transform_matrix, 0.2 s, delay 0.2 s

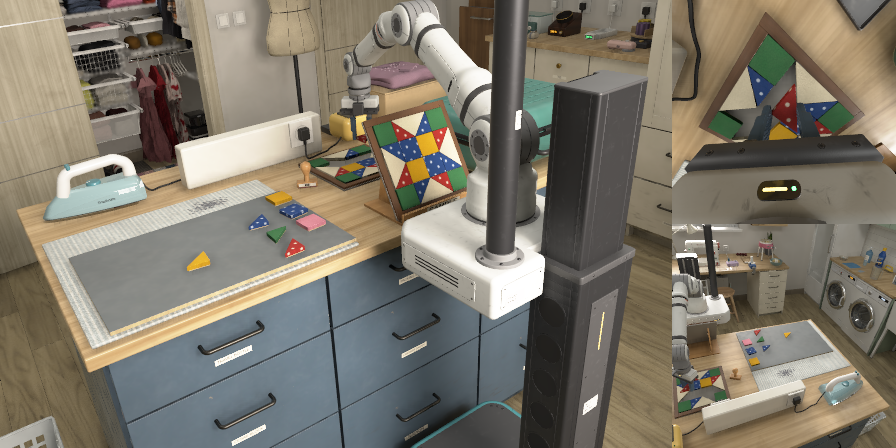R 741 -124 76, 0 0 -100, -71 -70 0, 35. Base. Camera -754 918 683, 76 -47 -45, -55 -83 -8
matrix: 0.704 -0.710 0.000 0.741 -0.710 -0.704 0.001 -0.124 -0.001 -0.001 -1.000 0.076; gripper: 0.035
base: 0.000 0.000 0.000

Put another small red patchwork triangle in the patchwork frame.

matrix: 0.704 -0.710 0.000 0.747 -0.710 -0.704 0.001 -0.134 -0.001 -0.001 -1.000 0.048; gripper: 0.032
